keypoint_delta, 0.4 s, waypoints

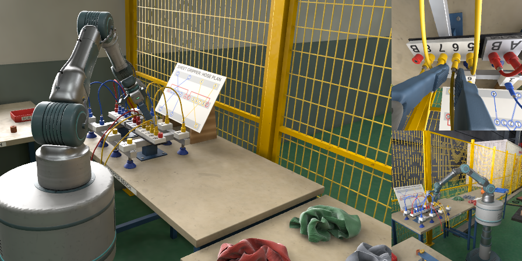R -198 573 1734, 43 89 16, -29 -4 96, 18. Base. Camera 1599, 1 34 94, 100 -4 0

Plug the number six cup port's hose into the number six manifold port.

R502497497499500499499501499 B500500500
